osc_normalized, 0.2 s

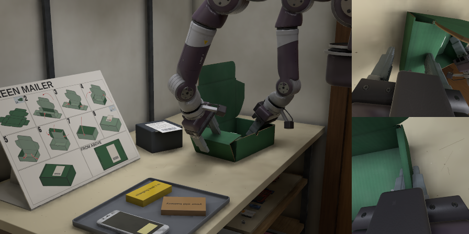R 481 -101 23, 56 -1 -83, -1 -100 1, 13. L 479 154 63, 0 -60 -80, 0 -80 60, 63. Base. Camera -278 1191 455, 63 -74 -24, -76 -65 0

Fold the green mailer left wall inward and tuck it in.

[-0.001, -0.002, 0.000, 0.000, 0.000, 0.000, 0.92, 0.000, -0.112, 0.047, 0.129, 0.002, 0.002, -0.28, 0.000, 0.000, 0.000]
